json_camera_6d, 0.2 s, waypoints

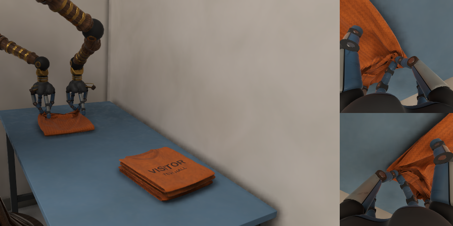R -581 -33 2086, -7 95 30, -84 10 -53, 0, tips 0 -6 178, 119 0 176, 0 13 177, -119 0 176. L -751 -14 1981, -7 95 29, -84 10 -53, 0, tips 0 9 179, 119 0 176, -1 -10 179, -118 0 175. Base. Camera 1489, 7 -95 -30
{"right": {"position": [-0.581, -0.033, 2.086], "rotation": [0.539, 0.289, -0.791, -0.839, 0.101, -0.534], "gripper": 0.000, "thumb": [0.000, -0.006, 0.178], "index": [0.119, 0.000, 0.176], "middle": [0.000, 0.013, 0.177], "ring": [-0.119, 0.000, 0.176]}, "left": {"position": [-0.751, -0.014, 1.981], "rotation": [0.535, 0.287, -0.795, -0.842, 0.099, -0.531], "gripper": 0.000, "thumb": [0.000, 0.009, 0.179], "index": [0.119, 0.000, 0.176], "middle": [-0.001, -0.010, 0.179], "ring": [-0.118, 0.000, 0.175]}, "base": [0.000, 0.000, 0.000]}

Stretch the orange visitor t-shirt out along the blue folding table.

{"right": {"position": [-0.580, -0.035, 2.088], "rotation": [0.539, 0.290, -0.791, -0.839, 0.097, -0.536], "gripper": 0.022, "thumb": [0.000, -0.022, 0.178], "index": [0.141, 0.000, 0.161], "middle": [0.000, 0.025, 0.178], "ring": [-0.141, 0.000, 0.161]}, "left": {"position": [-0.754, -0.015, 1.982], "rotation": [0.535, 0.288, -0.794, -0.841, 0.098, -0.531], "gripper": 0.025, "thumb": [0.000, 0.026, 0.179], "index": [0.140, 0.000, 0.163], "middle": [0.000, -0.025, 0.178], "ring": [-0.141, 0.000, 0.161]}, "base": [0.000, 0.000, 0.000]}
